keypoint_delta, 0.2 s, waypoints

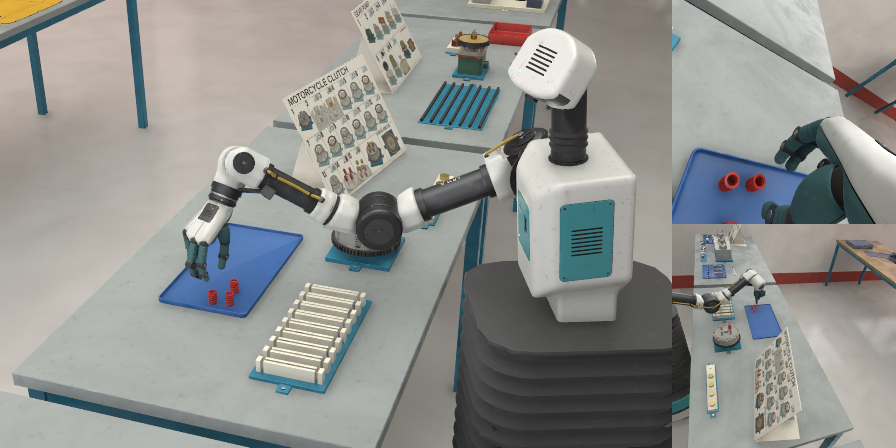R -246 974 1643, 0 100 0, -60 0 -80, 40, tips 15 20 125, 23 74 125, 6 74 125, -10 40 66, -22 39 59. Base. Camera 1054, 0 47 88, 100 -1 0

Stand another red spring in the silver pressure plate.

R500504499503500503496500497t500499500i500500500r500500500l500500500 B500500500
